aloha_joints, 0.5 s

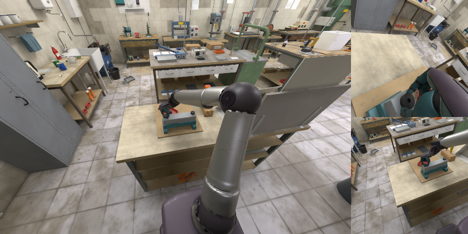R joints 24 35 38 91 -8 27 -24, 622 97 147, -1 0 -100, 84 53 -1, 14, tips 13 25 124, 15 65 125, 6 44 63, -10 42 56, -22 42 51. Torso joints 679. Base. Camera 23 138 709, 71 -14 -69, -19 -98 0
[0.422, 0.616, 0.665, 1.588, -0.131, 0.473, -0.425, 0.15, 0.013, 0.025, 0.124, 0.015, 0.065, 0.125, 0.006, 0.044, 0.063, -0.010, 0.042, 0.056, -0.022, 0.042, 0.051, 0.679, 0.000, 0.000, 0.000]

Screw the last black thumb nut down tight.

[-0.349, 0.493, -0.142, 1.644, -0.507, 0.486, 0.900, 0.01, 0.017, 0.039, 0.121, 0.017, 0.052, 0.121, 0.006, 0.044, 0.063, -0.010, 0.042, 0.056, -0.022, 0.042, 0.051, 0.678, 0.000, 0.000, 0.000]
